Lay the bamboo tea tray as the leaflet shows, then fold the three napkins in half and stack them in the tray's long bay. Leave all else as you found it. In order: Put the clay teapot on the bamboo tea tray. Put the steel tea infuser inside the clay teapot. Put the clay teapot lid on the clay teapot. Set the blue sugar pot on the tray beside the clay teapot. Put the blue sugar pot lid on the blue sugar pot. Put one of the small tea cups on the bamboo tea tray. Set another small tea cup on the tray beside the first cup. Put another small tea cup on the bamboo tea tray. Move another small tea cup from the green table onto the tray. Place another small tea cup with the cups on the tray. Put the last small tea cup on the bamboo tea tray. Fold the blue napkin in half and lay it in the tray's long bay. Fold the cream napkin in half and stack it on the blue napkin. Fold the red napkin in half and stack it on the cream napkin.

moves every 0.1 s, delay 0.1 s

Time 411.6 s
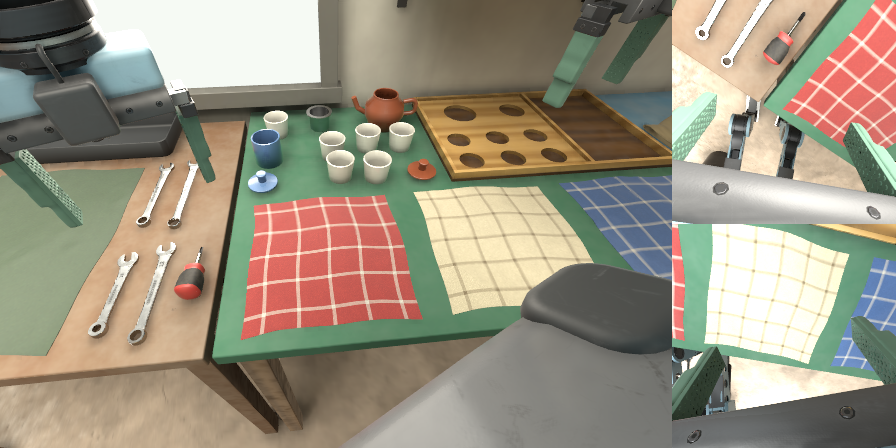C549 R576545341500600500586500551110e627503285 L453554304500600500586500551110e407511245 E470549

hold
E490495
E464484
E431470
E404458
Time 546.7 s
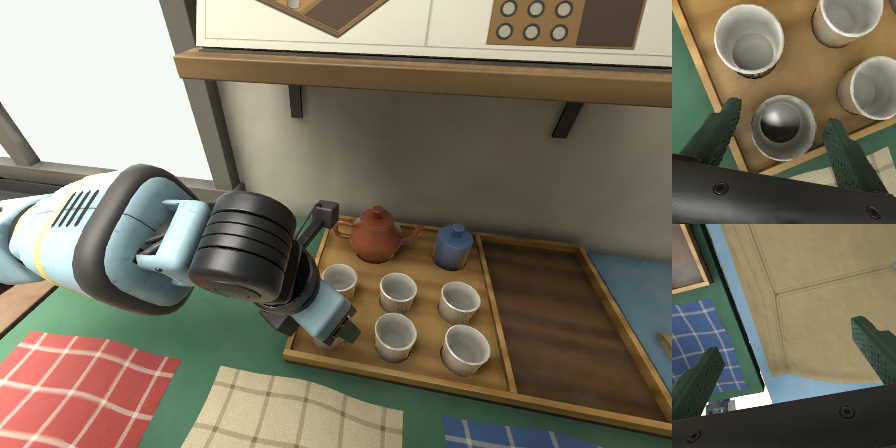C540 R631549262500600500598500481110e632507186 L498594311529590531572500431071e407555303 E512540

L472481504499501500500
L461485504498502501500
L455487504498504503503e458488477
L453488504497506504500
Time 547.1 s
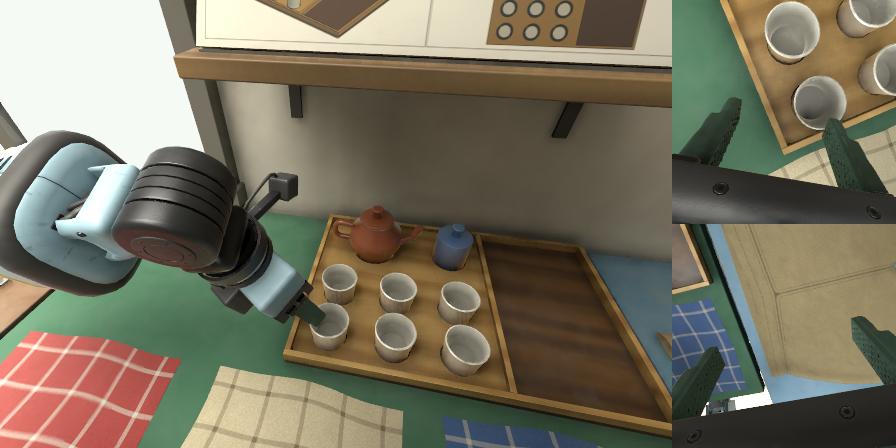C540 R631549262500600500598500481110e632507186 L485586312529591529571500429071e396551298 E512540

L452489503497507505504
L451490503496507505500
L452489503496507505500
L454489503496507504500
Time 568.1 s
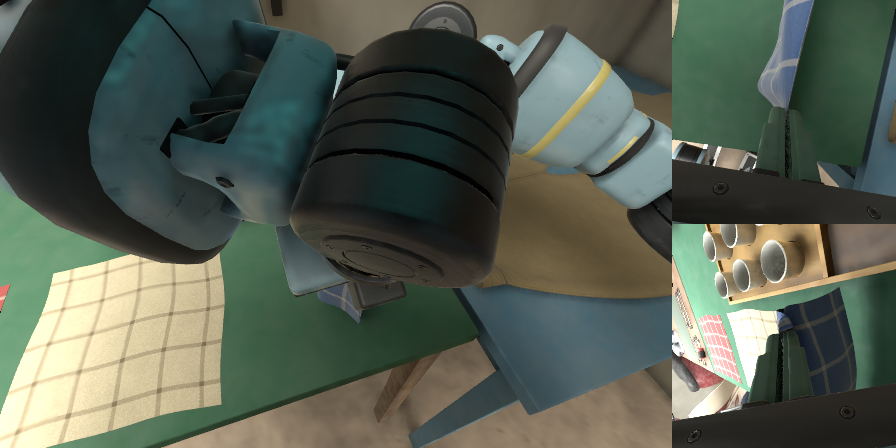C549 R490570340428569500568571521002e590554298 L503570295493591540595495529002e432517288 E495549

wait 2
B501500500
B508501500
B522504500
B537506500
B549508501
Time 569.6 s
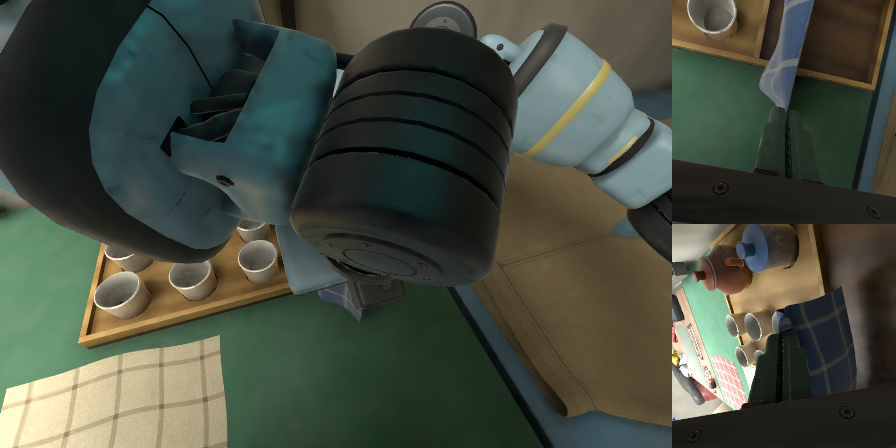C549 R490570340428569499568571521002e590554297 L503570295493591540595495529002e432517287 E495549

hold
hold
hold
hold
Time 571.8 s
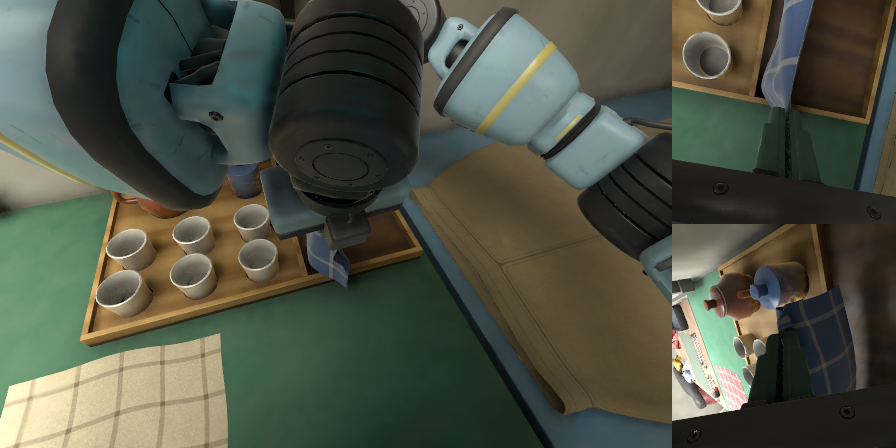C549 R484570357428569499567571521002e571551302 L496570312492592540595495529002e424520287 E495549

R491504529 L490502529
R493507523 L493506523500501500500
R498511515 L498511514499501501500
R502514508 L502514507
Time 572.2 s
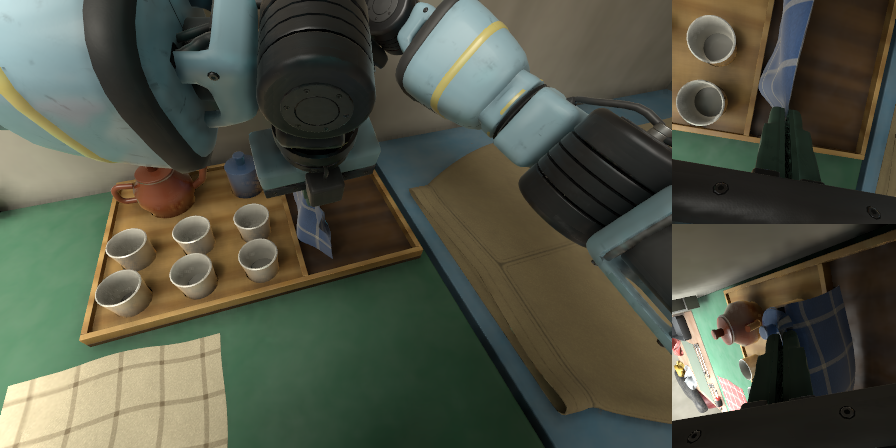C549 R480571367428569499567571521002e559547302 L493571322493592539596495529002e422522287 E495549

R506516504 L506514503499500501500
R507515503 L508514502498500501500
R509512503500501500500 L509513502497500501500
R510511503 L510511502497500501500
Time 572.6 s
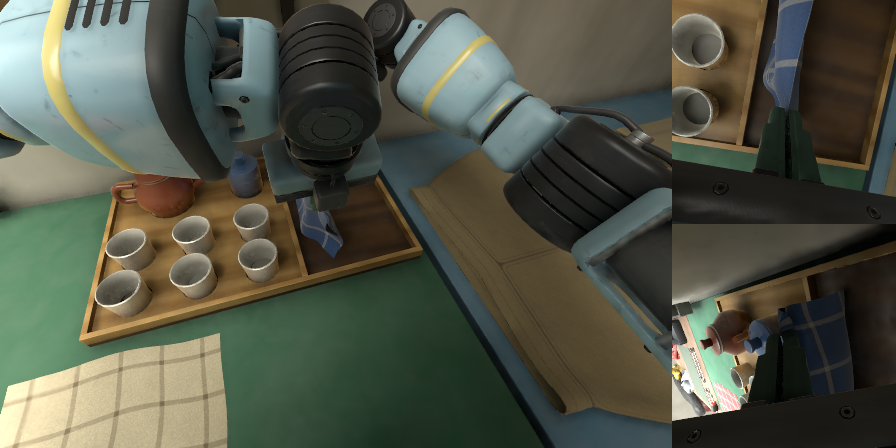C549 R482578370428569500567571521002e558550302 L495578325491593537596498529002e426526289 E495549

R509508503 L508507502498500501500
R506505502 L506505501499500501500
hold
hold
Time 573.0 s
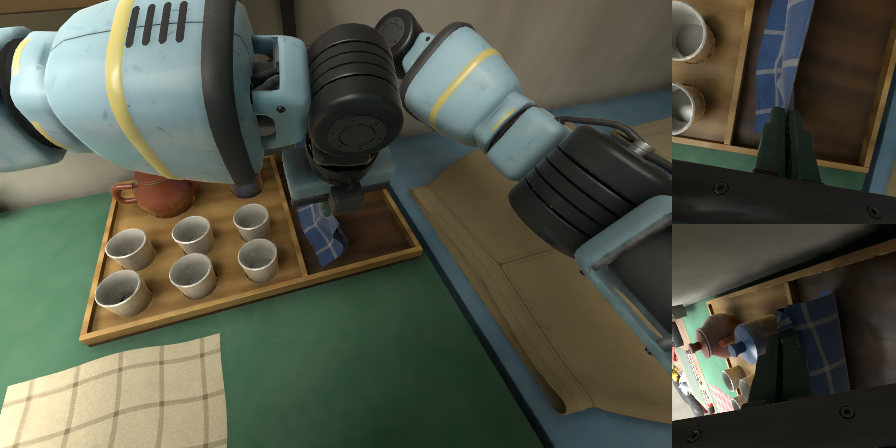C549 R485581371428569500568571520002e559551302 L498581325490593534596500529002e429527290 E495549

hold
hold
R501502501 L502501501499500500500
R504504501 L504503502
R507507502 L507507502498500501500
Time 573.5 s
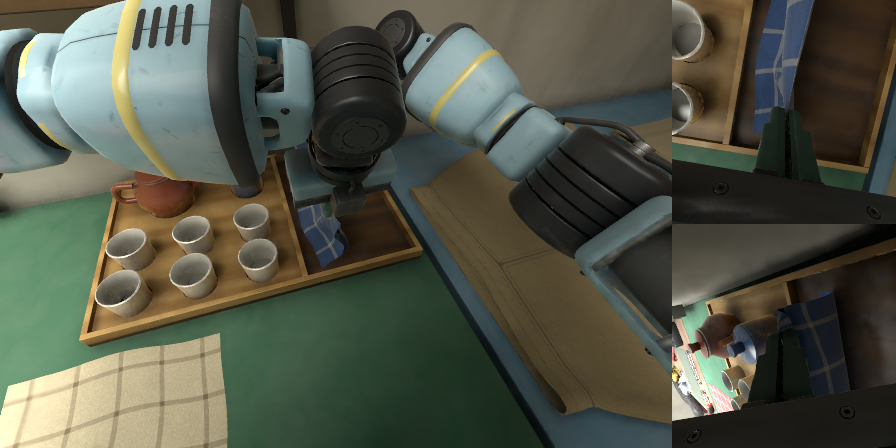C549 R486582371428569500568571520002e560552302 L499581326490594534596500529002e430528290 E495549

R510509503 L510510502497500501500
R512511504 L512511503496500501500e516505502
R513512504 L512511504496500500500e517505502
R512511504 L512511504496500500500e514505501
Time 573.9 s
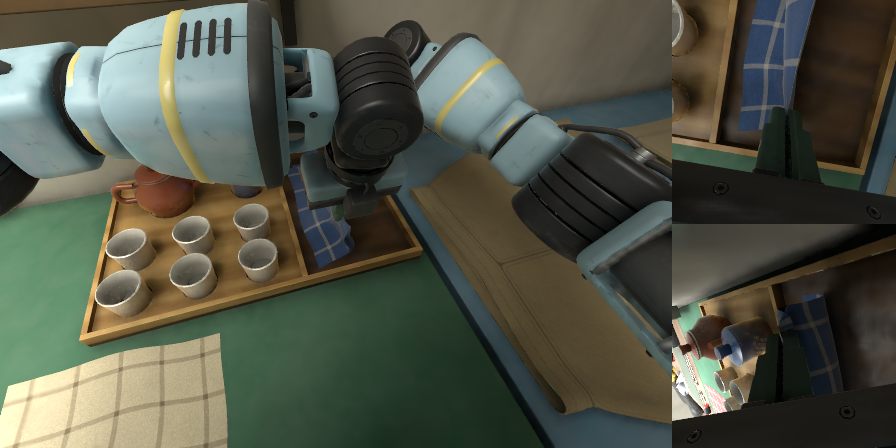C549 R489585372428569500568571520002e561553302 L502585327488595530596503529002e435530291 E495549

R512512504 L512512503496500500500
R512512503 L513512503497500501500
R512511503 L512511504497500501500
R512510504 L512510504497500501500
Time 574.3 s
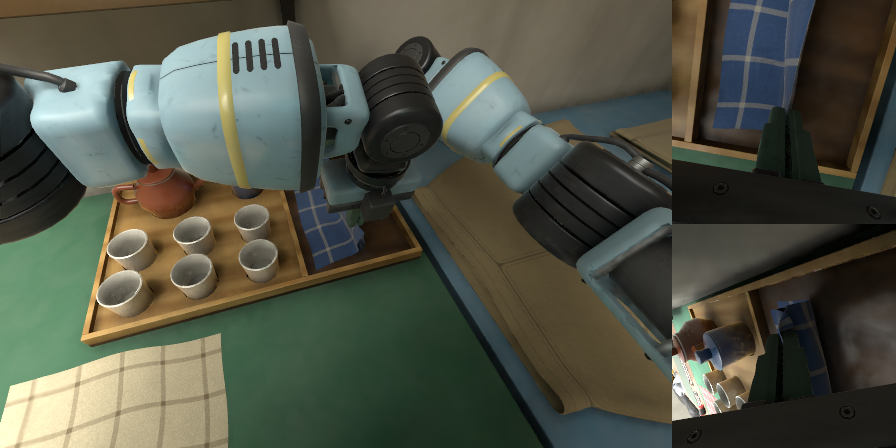C549 R495591374427569500567571520002e563556301 L508591328487596524596505529002e443534292 E495549

R511510504 L511509503498500501500
R510509503 L511509503498500501500
R511509503 L511509503498500501500
R511509503 L511509503498500501500
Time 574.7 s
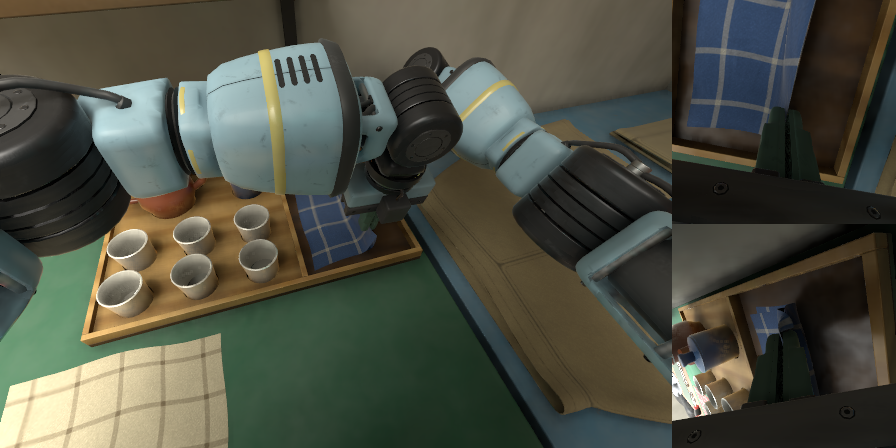C549 R500595375427569500567571520002e562556301 L512595330486597520595508529002e449536291 E495549

R510509502 L510508503498500501500
R507506502 L507506502499500501500
R505504502 L505504501499500501500
hold
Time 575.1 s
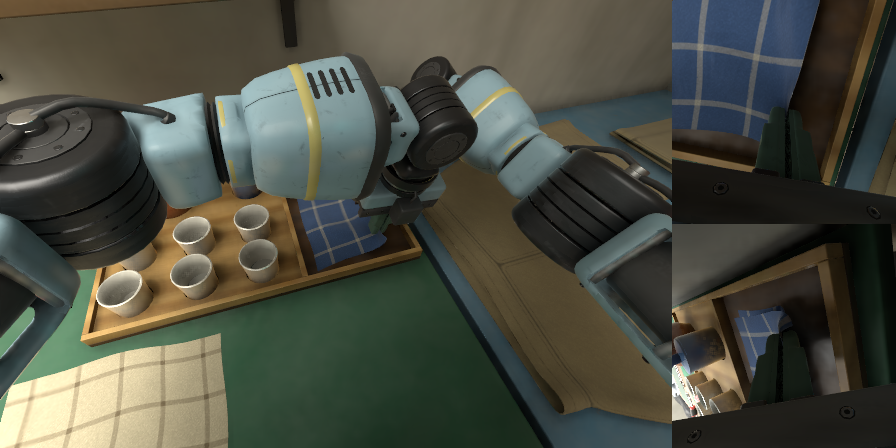C549 R504598376427569500567571520002e562557301 L516598331484597517595510529002e455539291 E495549

hold
hold
R500500500500500499505 L500500500500500500510
L500500500500500500505
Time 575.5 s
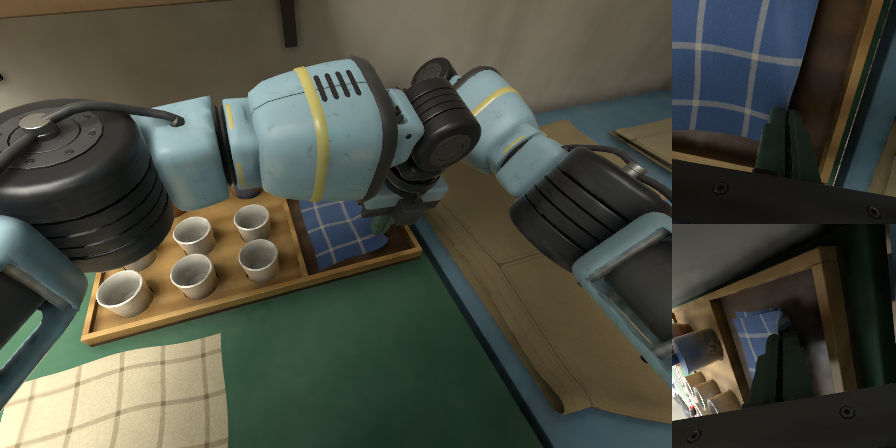C549 R504599376428569500568571520002e561556301 L517599331484597517595511529002e456539290 E495549

R500499500500500500508 L500500500500500500507
R500498500
R501497500500500500506 L501499501500500500514
R502497501 L502498501
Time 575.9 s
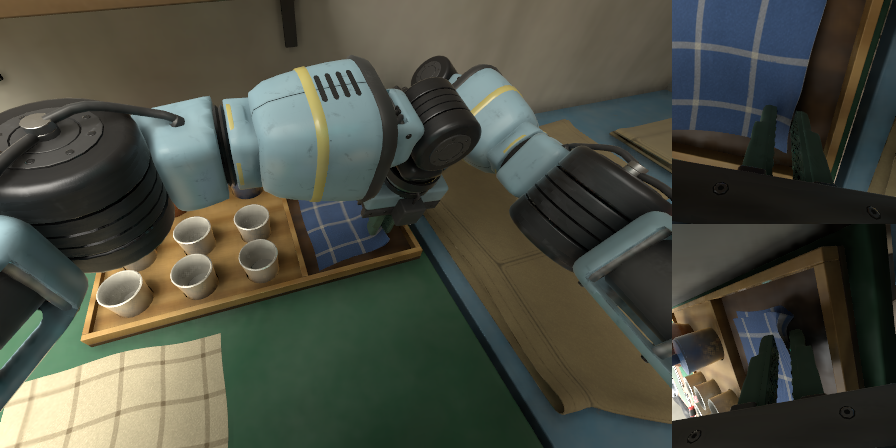C549 R504598376428569500568571520018e562556301 L517599331484597517595511528022e456539290 E495549

R504496501 L503496501
R505494501 L505495501
R505494502 L505496501
Le503506500
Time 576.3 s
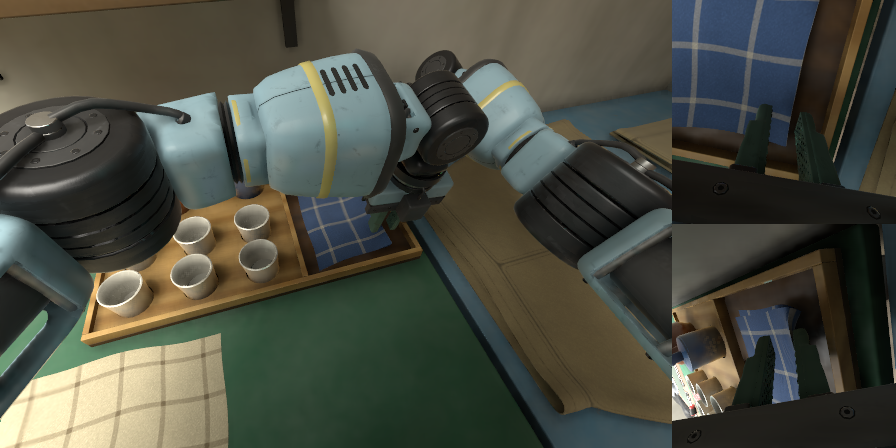C549 R506596377428569500568571520018e562555302 L519597332484597517595511529022e458538290 E495549

R500499500 Le501511501
R501499500500500500503 L501499500500500500503e500511500
R504495501 L503495501e503504499
R506491500500500500505 L505492500500500500503
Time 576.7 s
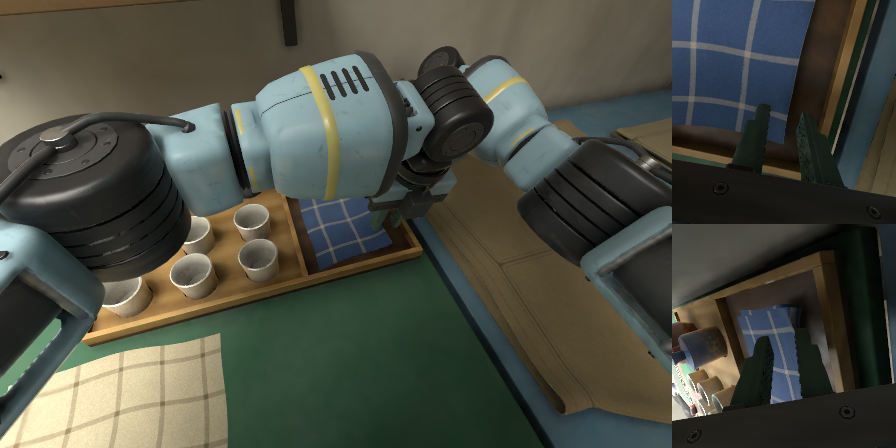C549 R507595377428569500568571520021e563555302 L519596332484597517595511528025e458541290 E495549

R507488499 L504488498
R506487495500500500507e523500500 L502485493500500499506
R500485488501500499500 L497484485501500498500
R495486481501500497507 L492485478501500498506
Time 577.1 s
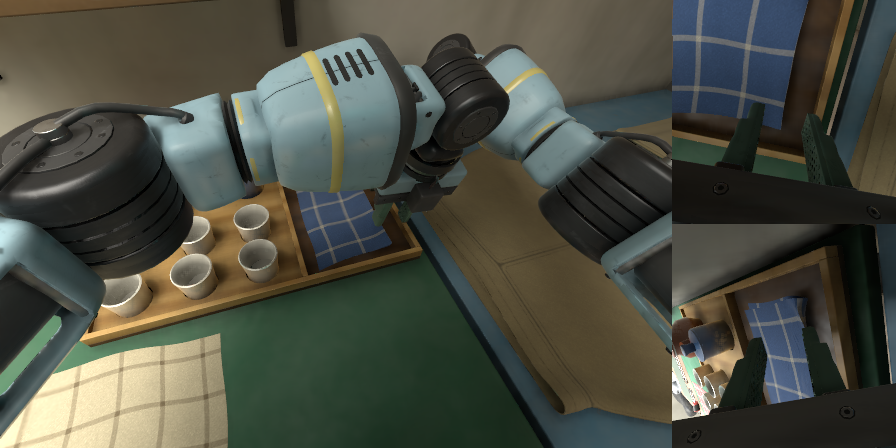C549 R509589375429570501569570521032e572555301 L520590329485597517595509529034e457539290 E495549

R491487475501500496500 L489485472501500498500
R489487472501500496505 L488486468500500497505
R489488470501500496500 L487487467500500497500
R487490469501499496500 L486490467500500497500e477496502
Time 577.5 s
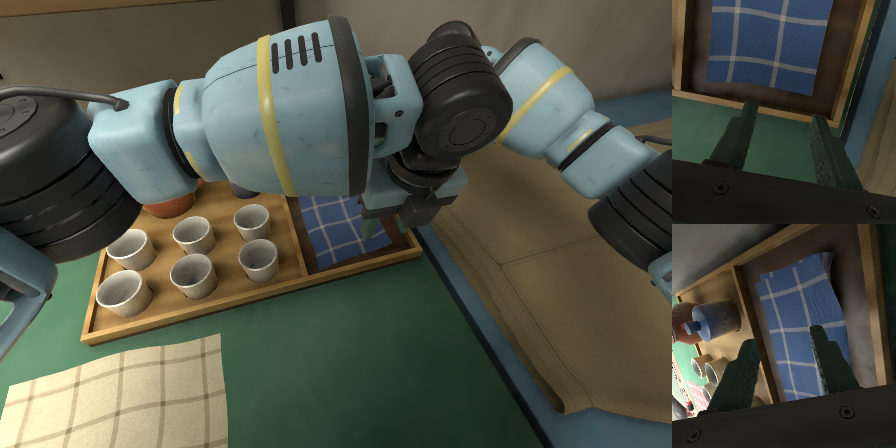C549 R505584365433574502573565521044e582556300 L516584318489598519596505528045e449538292 E495549

R486494468501499495500e513496497 L486494467500500498500e478495501
R484497467502499494500e510493498 L485497467500499498500e479489499
R484498467502500493500 L485499467e480487499
R485501469501500494500 L487501469499500499500e484493499
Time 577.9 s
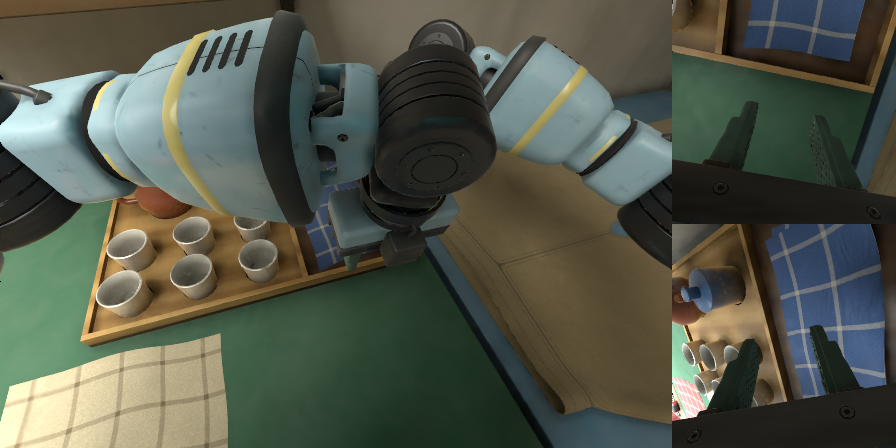C549 R498581349440580504578557524044e589554298 L509581302493598520596501529045e437533292 E495549

R489500477501500495500 L490501476499500499500e490497499
R493498486 L494499486e494497499
R497502493500499498500 L497502493e497501500
Le500500500
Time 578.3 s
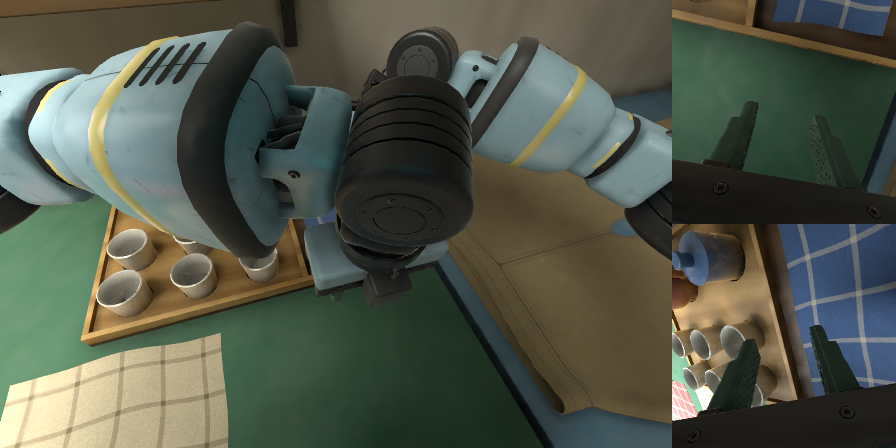C549 R495582342444583505581553524044e589553299 L506582295494598520596500529045e434533291 E495549

R500500500 L500501500500500500500
L500499500
hold
B499500500
